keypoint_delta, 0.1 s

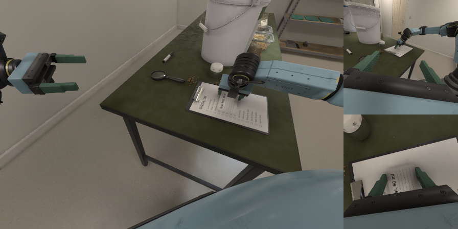R 258 398 469, 20 87 46, 92 0 -39, 76. L -263 206 340, 97 10 20, 19 10 -98, 110. Camera 418, 0 75 66, 100 0 0

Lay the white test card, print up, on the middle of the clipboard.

R500499500489500505511501496 L500500500
